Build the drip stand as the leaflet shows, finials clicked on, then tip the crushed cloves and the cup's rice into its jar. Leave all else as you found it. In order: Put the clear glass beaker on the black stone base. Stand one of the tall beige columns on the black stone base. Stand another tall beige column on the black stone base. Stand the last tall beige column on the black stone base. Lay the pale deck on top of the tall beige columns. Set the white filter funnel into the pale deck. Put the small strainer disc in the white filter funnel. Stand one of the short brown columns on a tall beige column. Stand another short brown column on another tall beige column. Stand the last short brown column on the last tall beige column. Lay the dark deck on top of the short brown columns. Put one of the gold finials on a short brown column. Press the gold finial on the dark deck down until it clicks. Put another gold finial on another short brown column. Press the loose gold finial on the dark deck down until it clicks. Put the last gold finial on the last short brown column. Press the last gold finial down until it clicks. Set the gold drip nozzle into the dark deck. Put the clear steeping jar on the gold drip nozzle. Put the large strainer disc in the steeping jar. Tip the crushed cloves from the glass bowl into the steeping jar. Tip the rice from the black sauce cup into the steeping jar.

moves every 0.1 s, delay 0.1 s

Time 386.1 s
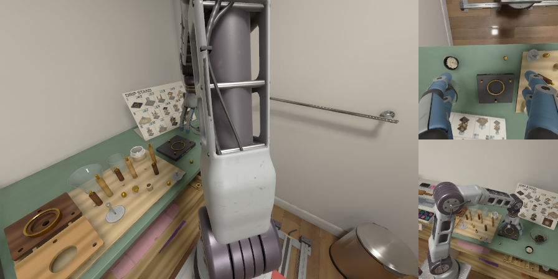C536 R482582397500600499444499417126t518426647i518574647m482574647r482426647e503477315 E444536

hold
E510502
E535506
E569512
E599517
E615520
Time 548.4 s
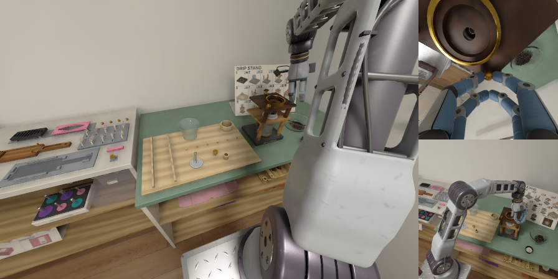C542 R595570392527595482553501585011t518487646i518514647m482506644r482495643e555484315 E482543

Rt500499500i500501500m500501500r500499500
hold
Ri500501500m500501500r500499500
Rt500499500r500499500
Rt500497500i500502500m500503500r500497500
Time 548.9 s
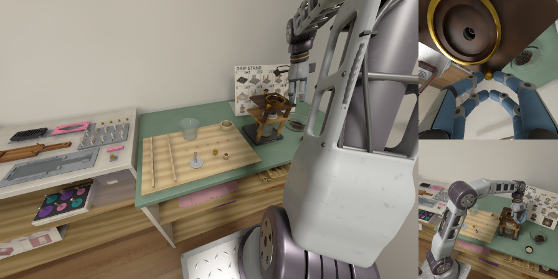C542 R595570392527595482553501585015t518485647i518517647m482508644r482494644e554484315 E482543

Rt500495500i500505500m500506501r500492501
Ri500504500m500508502r500491502
Ri500502500m500507502r500491503
Ri500499500m500506502r500494502
Rr500496501
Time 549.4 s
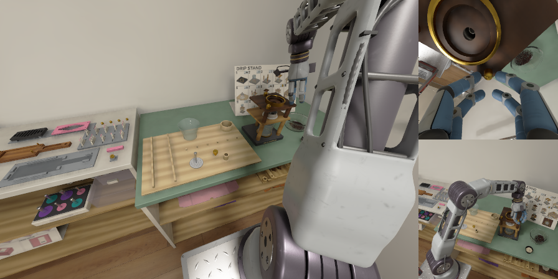C542 R595570392527595482553501585023t518481647i518520647m482514645r482486645e555484315 E482543

hold
R500497500
R500493500
R500490500
R500490501
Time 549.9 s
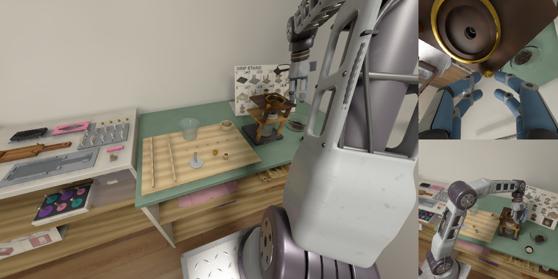C542 R595568392527595482553501585023t518480647i518519647m482519647r482481646e554483315 E482543

R500493501
R500497500
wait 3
Rt500504500i500496500m500496500r500503500
Rt500506500i500494500m500495500r500505500
Rm500494500
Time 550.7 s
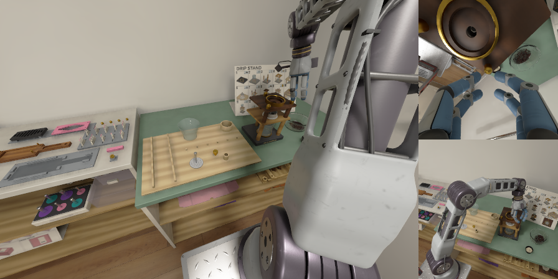C542 R595566392527595482553501585022t518481647i518519647m482518647r482481646e554483314 E482543

Rt500506500i500494500m500494500r500505500
Rt500506500i500494500m500494500r500505500
Rt500506500i500494500m500494500r500505500
Rt500506500i500494500m500494500r500505500
Rt500505500i500494500m500494500r500505500
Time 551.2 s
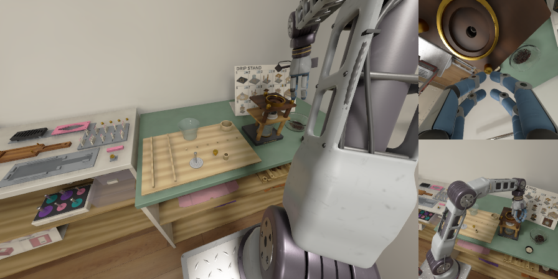C542 R595566392527595482553501585003t518491647i518510647m482510647r482489647e554483314 E482543

R501501500i500496499r500505500
R501505500t500502499i500496498m500497499r500502499
R501509500t500505498i500492497m500494497r500505498
R500511499t500506498i500492497m500493497r500506498
R500513499t500509496i500488495m500490495r500509496
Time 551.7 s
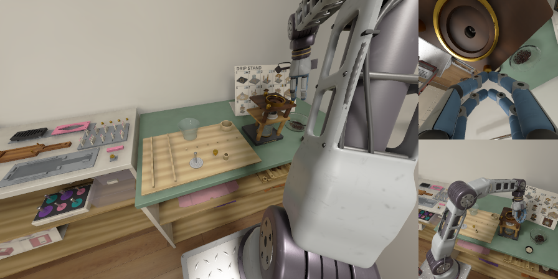C542 R595567392527595483553500585000t518494647i518507647m482505647r482492647e554483315 E482543

R501516499r500509496
R501517499
Rm500491496
hold
hold
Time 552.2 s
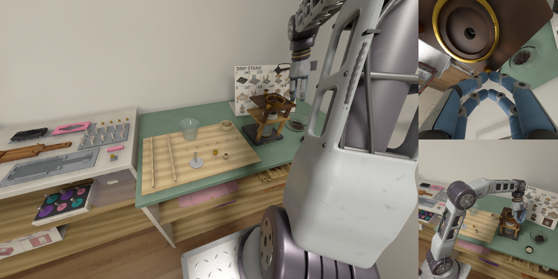C542 R595568392526595484553499585000t518494647i518509647m482505647r482493646e555483315 E482543

R501510499
R501504499
R500499500
R500494500
R500494500
Ri500488495m500490496r500509496
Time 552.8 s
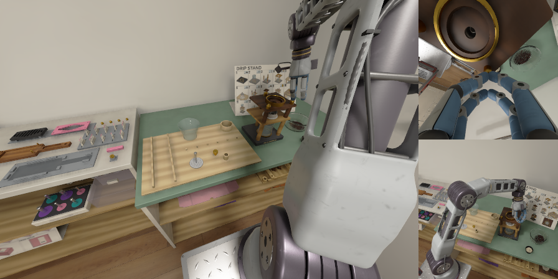C542 R595567392527595483553501585000t518495647i518507647m482505647r482493646e554483314 E482543

Rt500508496i500487494m500489495r500510495
Rt500509496i500485493m500488494r500512494
Rm500487494
R500499500t500503498i500492496m500494496r500506497
Rt500493499i500504498m500506499r500495499
R500501500t500486500i500512499m500514500r500488500
R500504500t500487500i500513500m500514500
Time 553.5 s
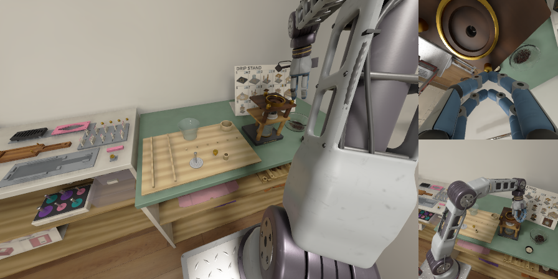C542 R595566392527595482553501585000t518494646i518506647m482505646r482492646e554483314 E482543

R500505500m500511501r500491501
R500506500
R500508500
R500510500
R500508500
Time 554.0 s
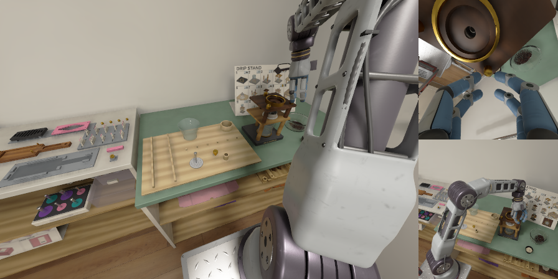C542 R595569392527595482553501585022t518481646i518519647m482519646r482481646e554483315 E482543

R500504500
R500501500
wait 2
Rt500503500i500497500m500497500r500503500
Rt500504500i500495500m500495500r500504500
Rt500504500r500504500
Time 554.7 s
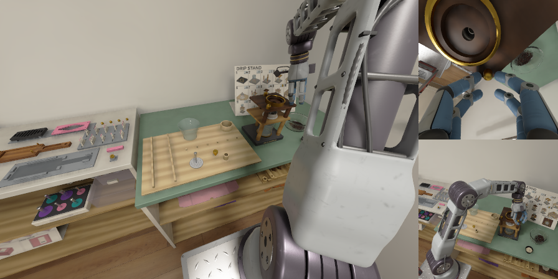C542 R595571392527595482553501585020t518482646i518518647m482518647r482482646e555484316 E482543

Rt500504500i500495500m500495500r500504500
Rt500504500i500495500m500495500r500504500
Rt500501499i500497499m500498499r500502499
Rt500504498i500492496m500494497r500506497
Rt500508496i500487494m500490495r500510495
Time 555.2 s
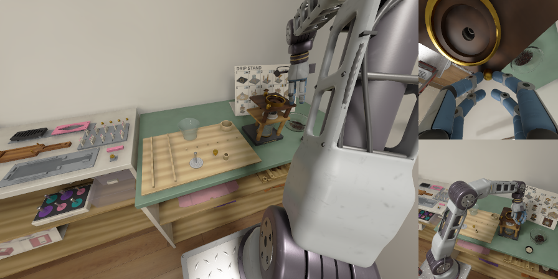C542 R595571392527595482553501585014t518485647i518515647m482512646r482487646e555484316 E482543

Rm500490496r500510496
R500500500t500510496i500488495
R500499500t500509497
R500497500
R500496500
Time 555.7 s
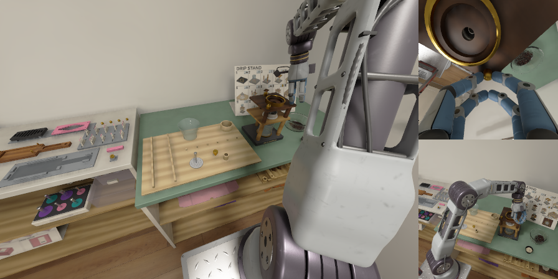C542 R595571392527595482553501585012t518486646i518513646m482506643r482493643e555484316 E482543

R500496500
R500497500
hold
hold
hold
R500503500t500505498i500494498m500498499r500502499
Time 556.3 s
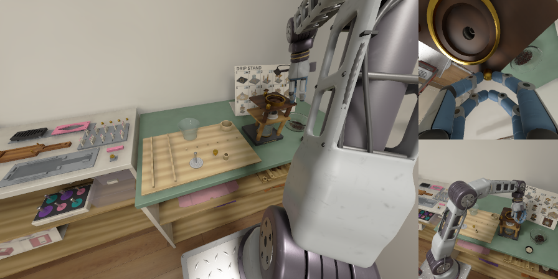C542 R595570392527595482553501585012t518486646i518513646m482506643r482493643e555484315 E482543

R500505500t501500500i500499500m500499500r500501500
R500504500t500499500i500501500m500501500r500499500
Rt500499500
Rt500499500i500501500m500501500r500499500
Rt500499500m500502500r500498500
Rt500495499i500505499m500506500r500494500
Rt500494500i500506500m500511502r500490502
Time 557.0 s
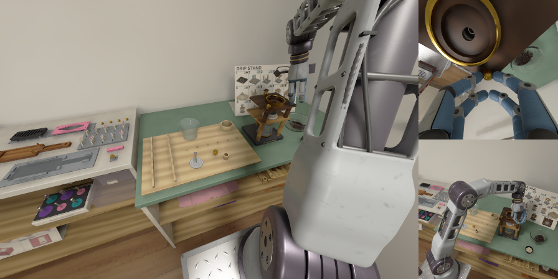C542 R595571392527595482553501585016t518484647i518516647m482508644r482492644e555484316 E482543

Rm500512502r500489502
Rm500509502r500491502
R500498500t500498500i500503500m500507501r500493501
R500493500t500495500i500506500m500508501r500492501
R499483500t500496500i500505500
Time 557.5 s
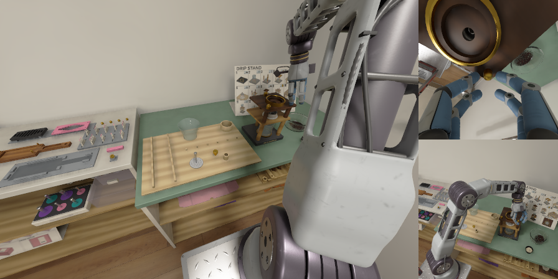C542 R595571392527595482553501585028t518478646i518521646m482520646r482480646e555484316 E482543

R497470499
R490462496
R477463491499499499500
R465474486499498499500
R456493483499497498500
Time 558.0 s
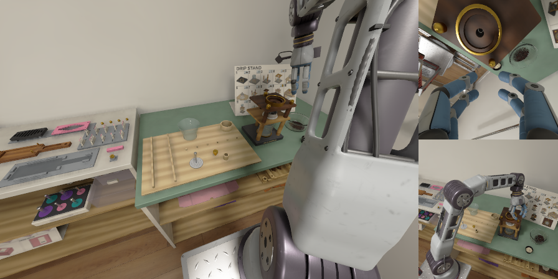C542 R590556390528594482552501585037t518474646i518526646m482526647r482474646e552480310 E482543

R453508481499497498500
R452518481499497499500
R453521481499498499500
R453523481499498499500
R454523481499497499500
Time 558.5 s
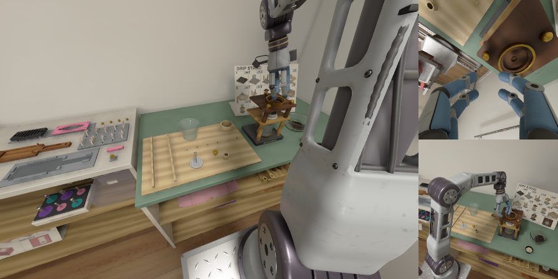C542 R566559380532593482548500588037t518474646i518526646m482527647r482474646e542475300 E482543

R454522481499497500500
R453523482499498500500
R453522481499498499500
R454522482499497499500
R454522481499497499500
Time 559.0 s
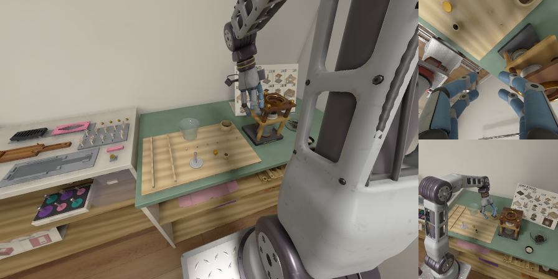C542 R542571370535592483544500590037t518474646i518526646m482527647r482474646e534474296 E482543

R454524482499498499500
R455525482500498499500
R459529483500498500500
R465535486499498500500
R473540490499498500500
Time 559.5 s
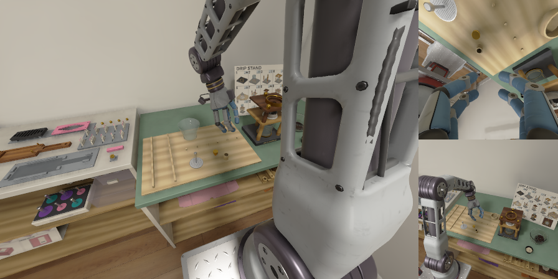C542 R519584360539591484539500592037t518474646i518526646m482527647r482474646e525475298 E482543

R484539493
R492533496
R497526499
R499519500
R500513500
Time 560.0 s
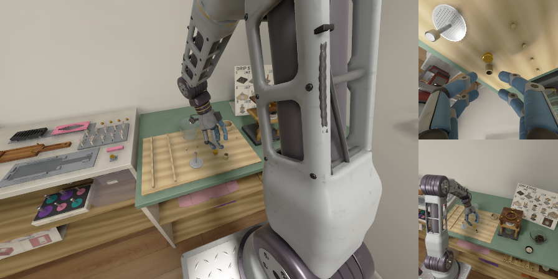C542 R510603357539590483538500593037t518474646i518526646m482527647r482474646e517481306 E482543

R500508500
R501505500
hold
R500501500
hold
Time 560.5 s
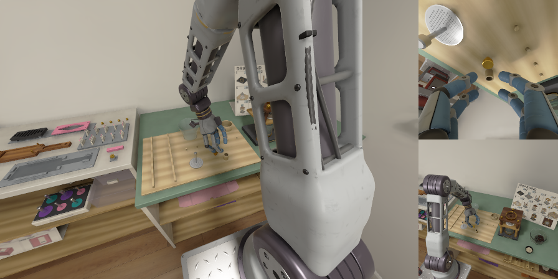C542 R510607357539591484538501593037t518474646i518526646m482527647r482474646e516482309 E482543

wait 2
R499505500
R499511501
R499516501
R499517500
R499513500
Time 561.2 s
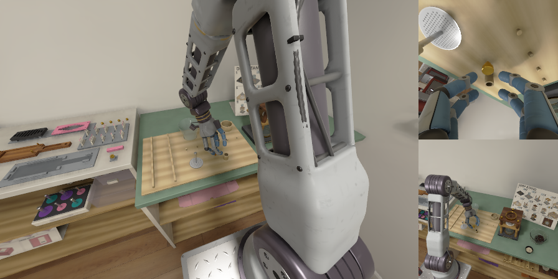C542 R510612357539591483538501593037t518474646i518526646m482527647r482474646e514484311 E482543

R500507500
hold
hold
hold
R500501500t500503500i500497500m500497500r500503500
Rt500507500i500493500m500493500r500506500
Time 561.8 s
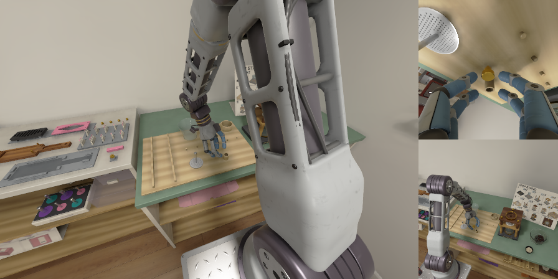C542 R510615357539591484538500593037t518474646i518526646m482527647r482474646e513485314 E482543

R500501500t500510500i500490500m500490500r500510500
Rt500511500i500488500m500488500r500511500
Rt500502499i500497499m500497499r500502499
Rt500508497i500487495m500488496r500511496
Rt500516492i500475488m500479489r500520490
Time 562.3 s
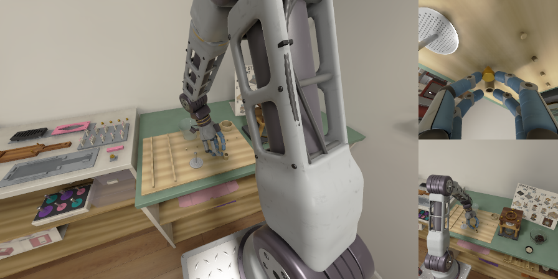C542 R510615357539591484538500593020t518482647i518519647m482516647r482484646e513486314 E482543

Rt500522489i500469484m500473485r500527486
R500499500m500481489r500520489
R500493500t500523490i500469484m500483491r500518491
R500487500t500522490
R500479500i500468484
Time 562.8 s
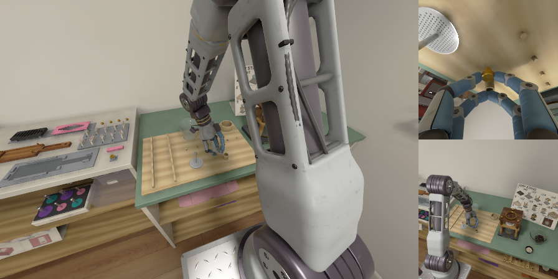C542 R510614357539591484538500593017t518484645i518517646m482505641r482494641e513485313 E482543

R500473500
R502464502
R506457504
R513452507
R519452510
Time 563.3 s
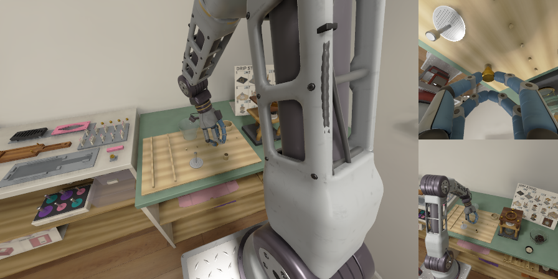C542 R511598358539591484538500593017t518484646i518517646m482505641r482495642e519479304 E482543

R527456516
R534461520
R540468522
R543473524
R545476525
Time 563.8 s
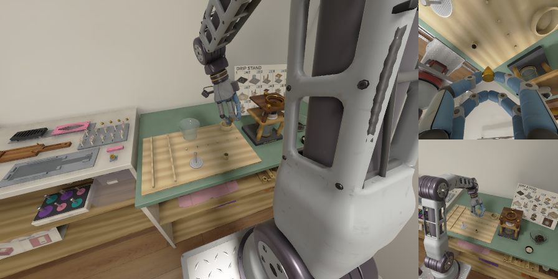C542 R526576366538591484538501593017t518484646i518517646m482505641r482495642e528475297 E482543

R545477526
R545478526
R545478526500500499500
R545477525
R545477525
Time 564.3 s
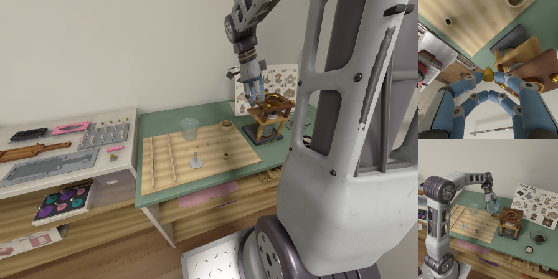C542 R550564380538591483538501593017t518484646i518517646m482505641r482495642e536476302 E482543

R545478525
R543480524
R538488521
R531497517
R518509511
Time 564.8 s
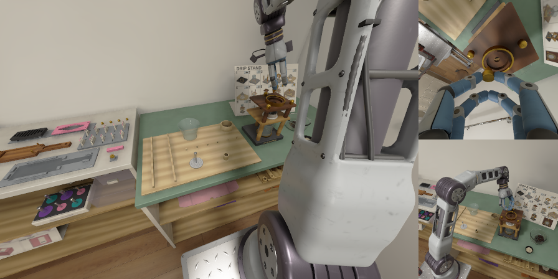C542 R572553393538591483538501593017t518484646i518517646m482505641r482495642e543480310 E482543

R508516505
R501515501
R500511500
R499507500
hold
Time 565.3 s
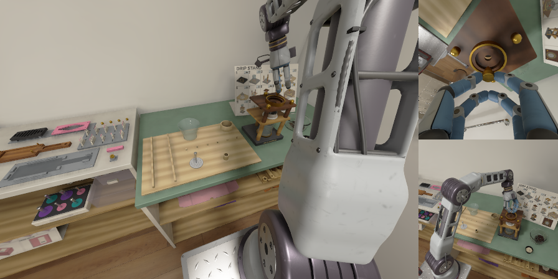C542 R577559396539591483538501593017t518484646i518517646m482505641r482495642e545482314 E482543

R500501500
hold
hold
hold
R500505500
R500510500
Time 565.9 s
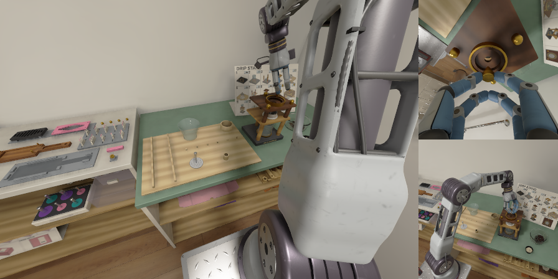C542 R577560396539591484538501593017t518484646i518517646m482505641r482495642e545482314 E482543

R500515500
R500516500
R500514500
R500511500
R500510500
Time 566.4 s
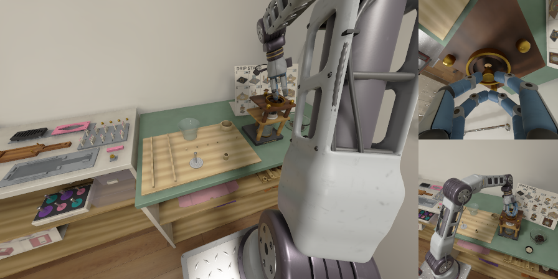C542 R577568396539591483538501593017t518484646i518517646m482505641r482495642e545483316 E482543

R500509500
hold
hold
hold
Rt500511496i500483494m500491496r500509496
Rt500501500i500499500m500499500r500501500
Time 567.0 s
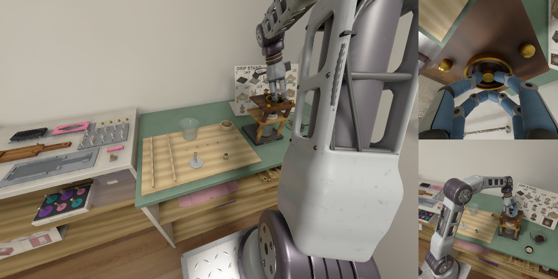C542 R577570396539591483538501593017t518484646i518517646m482505642r482495642e545484317 E482543

Rt500499500i500501500m500501500r500499500
hold
Rt500499499i500500499m500500499r500500499
Ri500500499m500501499r500499499
Rt500496500i500503500m500504500r500496500
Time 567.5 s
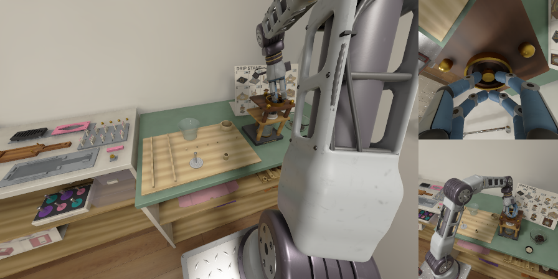C542 R577570396539591484538501593022t518481646i518520646m482507642r482493642e545484317 E482543

Ri500504500m500506501r500494501
Ri500503500m500511503r500490503
Rm500511504r500490504
Ri500501500m500509503r500491503
Rm500506502r500494502
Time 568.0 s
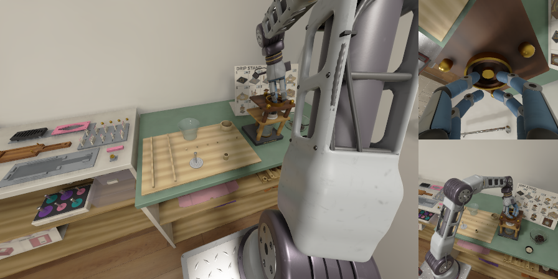C542 R577570396539591484538501593029t518478646i518523646m482518645r482482645e545484317 E482543

Rt500499501r500496501
Rm500502501
hold
R500497500t500495500i500504500m500505500r500495500
R500491500t500490500i500507501m500508500r500492500
R494484500500500501500t500489500i500511501m500511500r500489500
R483477499501500502500t500489500i500512500m500512500r500488500
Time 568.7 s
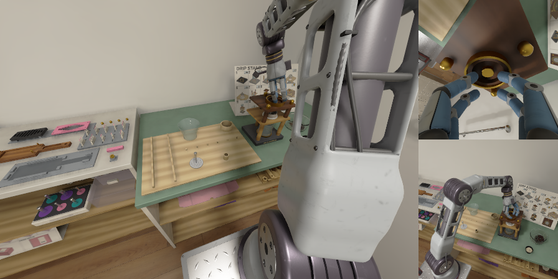C542 R577569396539591484538501593037t518473647i518526646m482526646r482474646e545483316 E482543

R468482499502500503500t500490500i500512500m500512500r500488500
R456497498502500505500t500489500i500512500m500512500r500488500
R448510499502500506500t500489500i500512500m500512500r500488500
R446513498502500507500t500489500i500512500m500512500r500488500
R446513498502500507500t500489500i500512500m500512500r500488500
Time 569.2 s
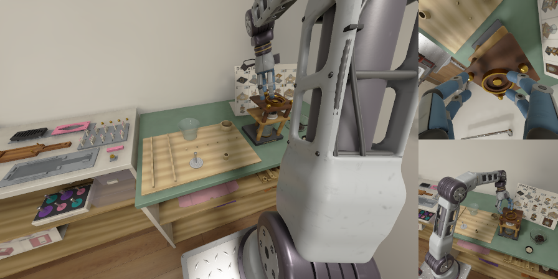C542 R559564395533594486538501593070t518456647i518543647m482543647r482457647e540481313 E482543

R447513498502500506500t500489500i500512500m500512500r500488500
R446513498503500506500t500488500i500512500m500512500r500488500
R446513498503500507500t500488500i500512500m500512500r500488500
R446513498503500507500t500489500i500511500m500512500r500488500
R447513498502500507500r500492500
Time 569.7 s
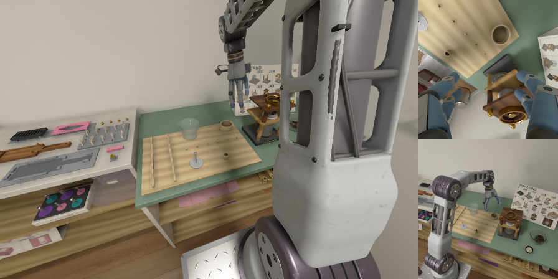C542 R531571394522597491537501593106t518439647i518561647m482560647r482439647e532481312 E482543

R447513498502500507500
R447513498502500507500
R446514498503500506500
R446514499503500506500
R447513498502500507500
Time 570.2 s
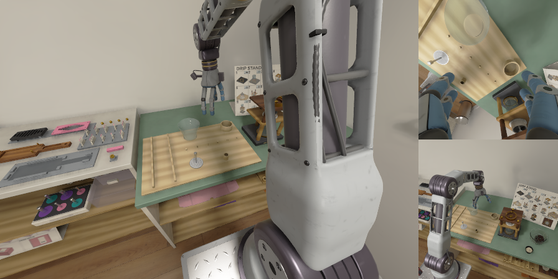C542 R502578393511599495537501593121t519431647i518568647m482569647r482431647e523482313 E482543

R448513498502500507500
R454515498502500506500
R464520499502500505500
R477523500
R489522500501500502500
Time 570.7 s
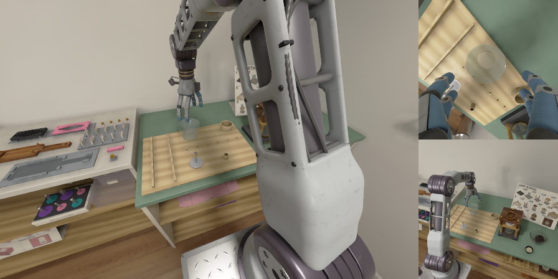C542 R478585392502600498537501593121t519431647i518568647m482569647r482431647e514486315 E482543

R497518500
R500513500
R500508500
R500504500
R500502500
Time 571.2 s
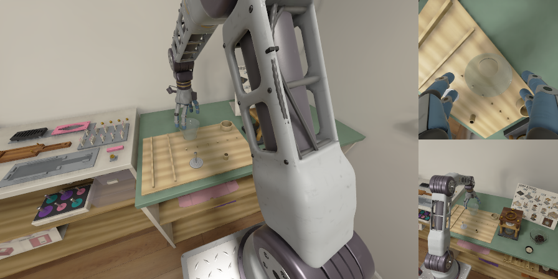C542 R474595392500600499537501593121t519431647i518568647m482569647r482431647e512489318 E482543

hold
hold
hold
R500507500
R500514500
R499522500
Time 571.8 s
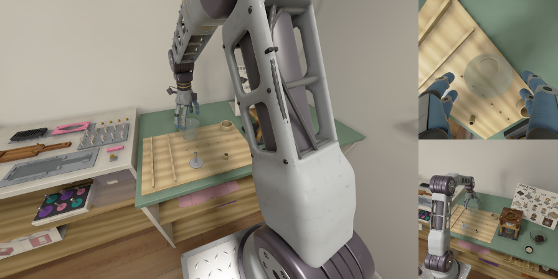C542 R474597392500600499537501593121t519431647i518568647m482569647r482431647e511489318 E482543

R499523500
R500518500
R500509500
R500503500
hold
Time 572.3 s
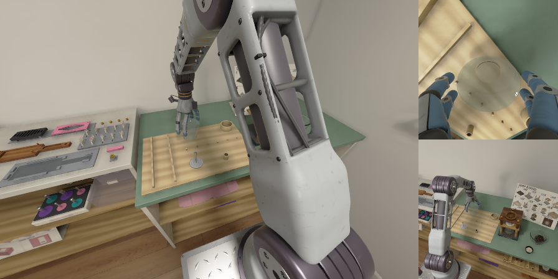C542 R474606392500600499537501593121t519431647i518568647m482569647r482431647e510492322 E482543

hold
R500501500t500502500i500499500m500499500r500501500
Rt500506500i500496500m500495500r500505500
Rt500509500i500492500m500492500r500508500
Rt500510500i500490500m500490500r500510500
Rt500508500i500490500m500489500r500511500
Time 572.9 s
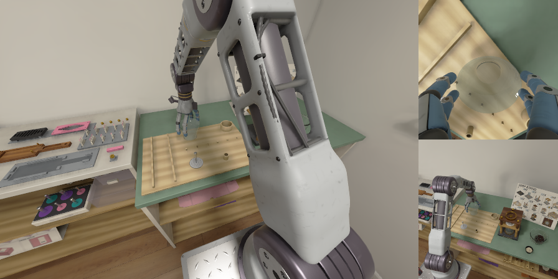C542 R474606392500600499537501593111t518437647i518564647m482564647r482436647e509492322 E482543

Rt500506500i500490500m500489500r500511500
Rt500505500i500496500m500496500r500504500
Rt500494500i500499500m500499500r500501500
R500499500t500502501i500490501m500489501r500511501
R500494500t500510501i500478500m500477500r500522500
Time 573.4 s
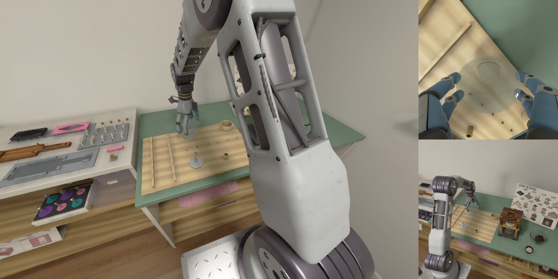C542 R474606392500600499537501593099t519441647i518556647m482557646r482445647e509492322 E482543

R500485500t500517501i500471499m500470499r500529499
R503471501t500516501i500473499m500473499r500530499
R507460501m500473499
R517454501
R526454501500500499500
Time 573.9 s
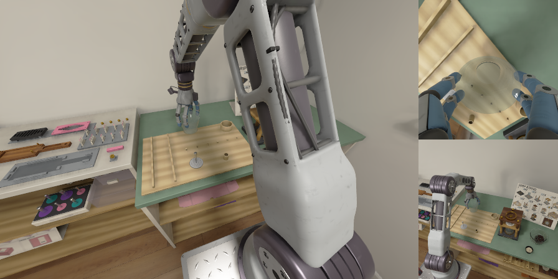C542 R476593392499600499537501593094t519443647i518553647m482553647r482446647e512489318 E482543

R537459501
R544467501
R549472502
R550474502
R551475502
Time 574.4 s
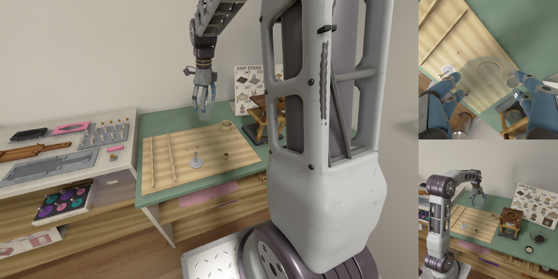C542 R497575393500600499537501593094t519443647i518553647m482553647r482446647e523481310 E482543

R551476502
R551476502
R551475502
R550475502
R550476502
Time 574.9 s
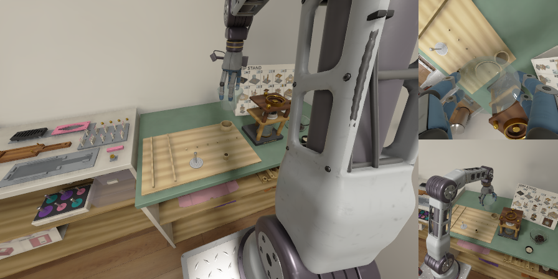C542 R524562394500600500537501593094t519443647i518553647m482553647r482446647e534477304 E482543

R551475502
R551475502
R550475502
R550476502
R550476502
